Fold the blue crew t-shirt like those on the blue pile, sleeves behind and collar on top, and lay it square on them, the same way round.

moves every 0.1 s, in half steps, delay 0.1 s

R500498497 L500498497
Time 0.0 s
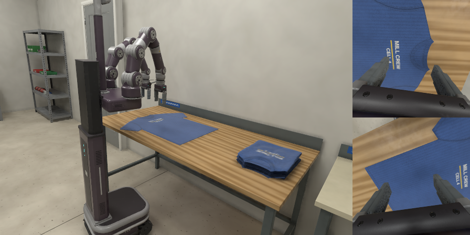C518 R479597645500600501439500579094e459482611 L440608727500600500439500579094e415493695

R508496491500502500500
R523492480501504498500
R536490471501508496500
R544488464501510496500
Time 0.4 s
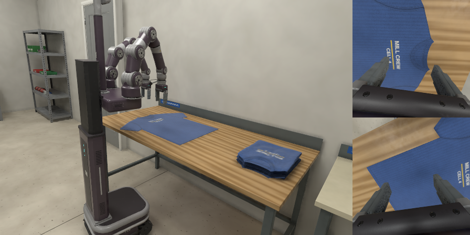C518 R483596642501600501441500581094e460481609 L440608727500600500439500579094e415493695

R551486460501510496500
R555484455502510494500 L498498499
R558484452501512493500
R562482451501514493500
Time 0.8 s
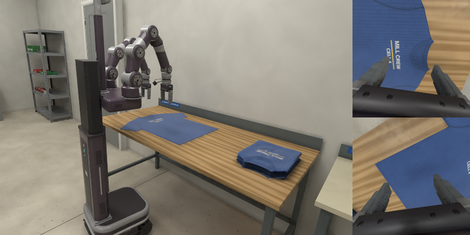C518 R494593633505600503448500585094e463479603 L440608727500600500439500579094e415493695

R566482449501514493500
R570482447501514493500
R573480444499514492500
R575480441499514492500
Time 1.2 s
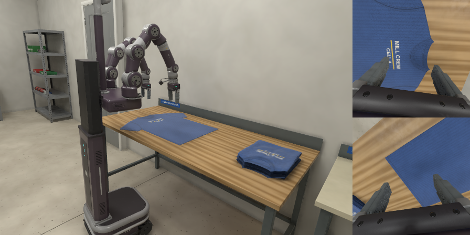C518 R508589623509600503457501590094e466478597 L440608727500600500439500579094e415493695

R577480440499516492500
R577478440501516493500
R578478438502516491500
R581478438501516490500
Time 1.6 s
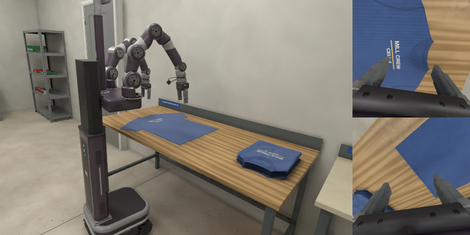C518 R525585610514599504467501594094e471479591 L440608727500600500439500579094e415493695

R580478439499518492500
R580478439499516492500
R580478439501516490500
R577480440502516491500
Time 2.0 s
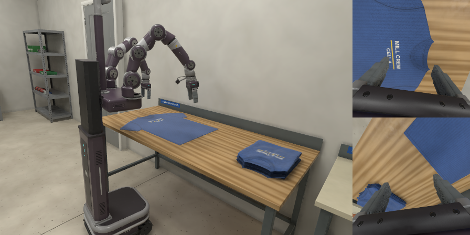C518 R541581598519598503478502598094e477481586 L440608727500600500439500579094e415493695

R575478441501516493500
R574478443499516492500
R570480444499514492500
R567482447501514493500
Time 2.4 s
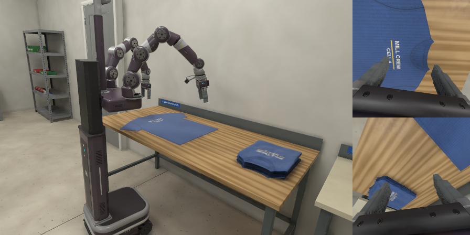C518 R556577586524597501489502599094e484484582 L440608727500600500439500579094e415493695

R565482450501514493500
R561482452501512493500
R555484455501512493500
R551484460501512493500
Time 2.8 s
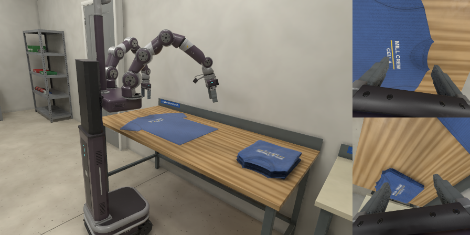C518 R569574576527596500498500600094e491488578 L440608727500600500439500579094e415493695

R547486464500510494500
R540486469500508494500
R527490478
R511494488500502497500
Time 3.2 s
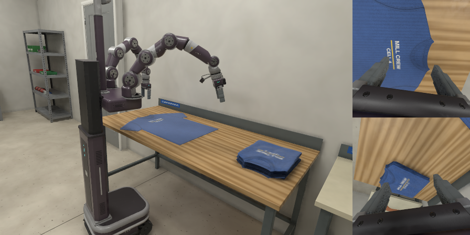C518 R578572570530595499503500600094e496493575 L440608727500600500439500579094e415493695

R500496497
hold
hold
hold
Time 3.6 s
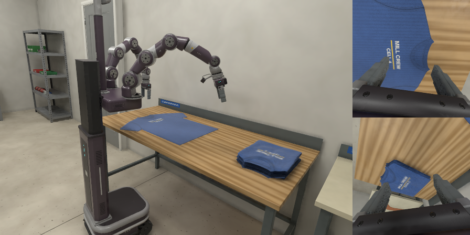C518 R578572570531595499504500600094e496493575 L440608727500600500439500579094e415493695

hold
R497496500
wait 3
B500499502
B501492513
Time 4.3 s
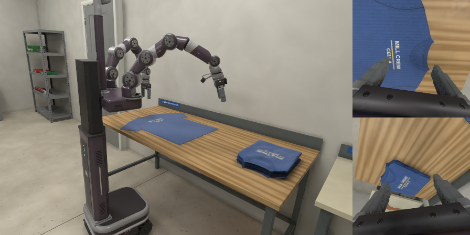C518 R578572570531595499504500600094e496493575 L440608727500600500439500579094e415493695

B502482530
R500500497 B503472546
B504469552
B504471548
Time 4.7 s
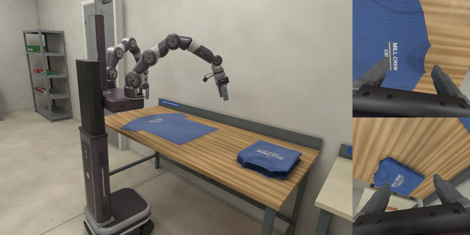C518 R586571582531595502494500600094e506492579 L434608725500600500432500573094e412493690

B503480533
hold
hold
hold
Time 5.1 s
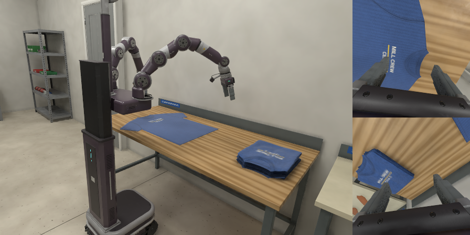C518 R594572591530595504486500599094e510492582 L430608722500600501426500568094e410493687

hold
hold
hold
hold
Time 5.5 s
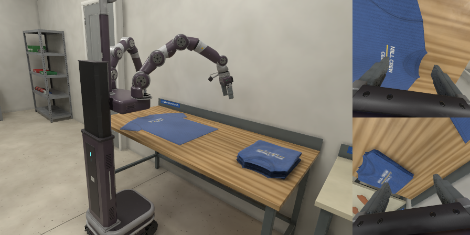C518 R593572591530595504486500599094e511492582 L430608722500600500426500568094e410493687

hold
hold
R481508507497492500470 L493504499500506500470
R467520511497482500500 L491508498500512500500
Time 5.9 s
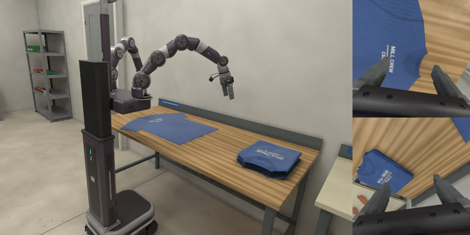C518 R593572591530595504486500599094e510492582 L430608722500600500427500568094e410493687

R457526516496476502500 L491510498500516500500
R456526517496476502500 L490510499500518500500
R456526517496474502500 L489512498500518500500
R454528516497474503500 L489514498500518500500
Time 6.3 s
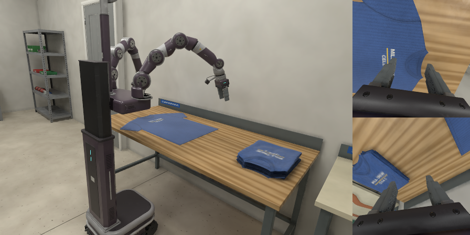C518 R585578595529596506470503595064e507490583 L428610722500600500435500576064e410495688

R454530516497472503500 L489514498500520500500
R454532516496472502500 L490514499501520498500
R454532516496472502500 L490514499501520498500
R456532517496470502500 L490514496500520500500
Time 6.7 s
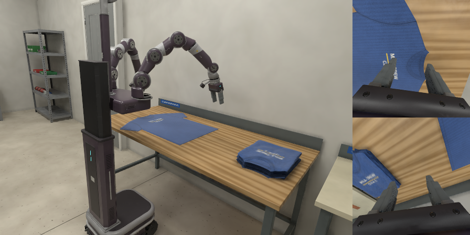C518 R576584598526596508452506587064e504489584 L426614722500600501447500585064e410497690

R454534519496470502500 L489516498500522500500
R456534517496470502500 L489516498500522500500
R456534514495468503500 L490516499500522500500
R456536514495468503500 L491518498500522500500
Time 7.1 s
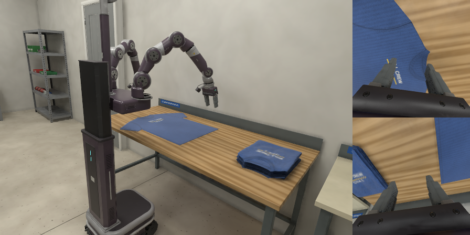C518 R567592602523597510434508574064e504489586 L424617722500600500460500592064e410499691

R456538514496468502500 L490518496500522500500
R457538516496466502500 L490518496500522500500
R458536514495466503500 L491520498500524500500
R458536514495466503500 L491520498500524500500
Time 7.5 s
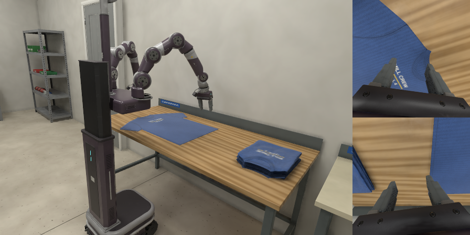C518 R558600605519597512417510556064e504491588 L423621721500600500476500597064e410502694

R461538514496466502500 L491520498501524498500
R463540512496466502500 L491520498501524498500
R464538511494466500500 L491520498500524500500
R465538509494466500500 L491522498500524500500
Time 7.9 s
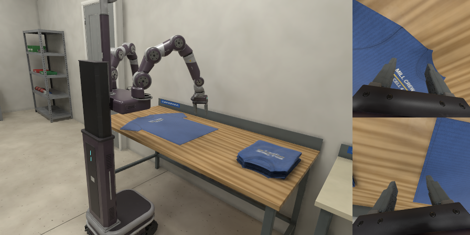C518 R551609608515598512406510534064e505495591 L421626721500600500494500600064e410505696

R467540511495466503500 L491522498500524500500
R468540509495466503500 L493522499500524500500
R471540509496466502500 L493522499500524500500
R471540509496466502500 L493524496500524500500
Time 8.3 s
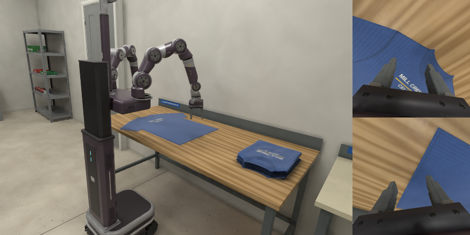C518 R544617611511599510401510509064e508500594 L420631721500600500511500599064e410509698

R472540508496466502500 L494522498501524498500
R476538506494466500500 L496522499501524498500
R478538504494466500500 L494522498500522500500
R479538506496468502500 L494522498500522500500
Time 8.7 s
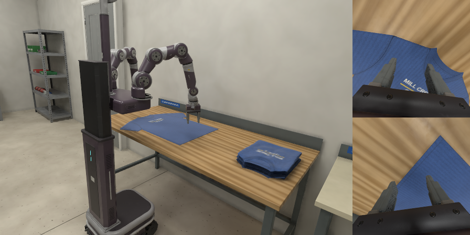C518 R539626612507599509402508484064e510506598 L419636721500600500529500596064e410513700

R482536505496468502500 L496524499500522500500
R480536504495468503500 L496524499501522498500
R483536504496468502500 L494522498501522498500
R486536501496468502500 L496522499500522500500
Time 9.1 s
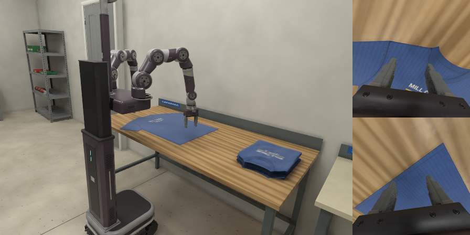C518 R535634614503600506408505461064e512512601 L418641721501600500543500590064e410517702

R487536499494470500500 L497522500500522500500
R489534501494470500500 L497522497500522500500
R490532502496472502500 L497522497503520500500
R492532501496472502500 L497522497501520498500
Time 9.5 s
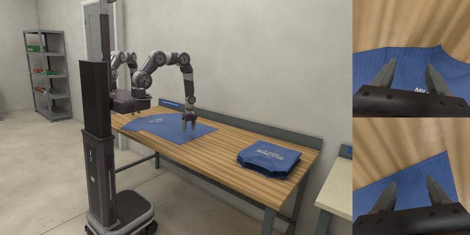C518 R533642614501600503419503441064e514519604 L418646721500600499557500582064e411522704

R493532499497472500500 L498520499500520500500
R493530499497476500500 L498520499500518500500
R496530499497484500500 L498520499
R496528499 L497520497500504500500
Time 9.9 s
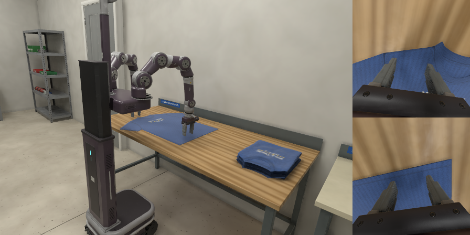C518 R532649615500600500431500427064e516525607 L418651721500600500568500574064e411526705

R498526499 L498518499
R498524499 L498516499
R498514499
L498502499
